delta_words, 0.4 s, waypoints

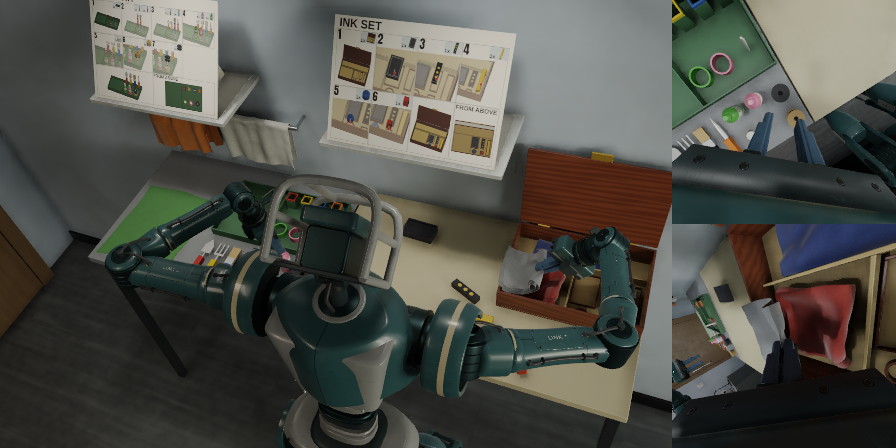R 317 1417 1026, -64 72 27, 66 69 -28, 3. L -354 1331 1114, 25 97 4, 37 -5 -93, 31. Base. Camera 1512, -11 75 65, 99 15 0

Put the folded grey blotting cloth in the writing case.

R right 27 down 11 near 9 tipaway 0 close 3 L right 0 B500500500
